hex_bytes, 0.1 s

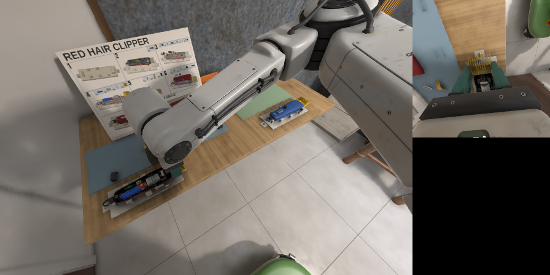R -101 403 179, 0 100 0, 50 0 -87, 45. Base. Head -28 54. Camera 1299, 0 81 58, 100 0 0

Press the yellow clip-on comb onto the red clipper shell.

8007FD8238008008009A8800800800800800
